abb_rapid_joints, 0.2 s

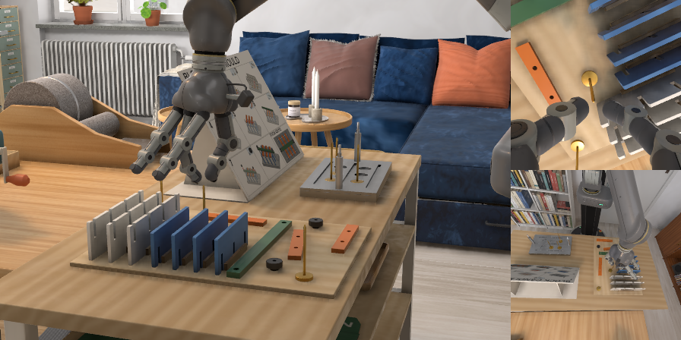R joints -1 40 28 88 -33 63 -56, 642 234 904, 3 9 -100, 34 94 10, 13, tips 0 -20 176, 30 123 158, 0 17 178, -30 124 158. Torso joints 696. Camera -26 1428 1264, 41 -87 -26, -90 -43 -1
MoveAbsJ [-0.9,39.6,27.6,87.7,-33.0,62.6,-55.6], vmax, fine, tool0;
g_MoveTo 13.5;
Set_thumb [0.0,-19.5,176.0];
Set_index [30.3,123.2,158.4];
Set_middle [0.0,17.2,177.8];
Set_ring [-30.3,123.6,158.1];
Set_torso [695.8];

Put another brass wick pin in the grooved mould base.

MoveAbsJ [-0.8,39.8,27.6,87.7,-33.0,62.2,-55.5], vmax, fine, tool0;
g_MoveTo 13.0;
Set_thumb [0.0,-19.0,175.3];
Set_index [30.3,124.8,157.5];
Set_middle [0.0,16.6,177.8];
Set_ring [-30.3,125.2,156.9];
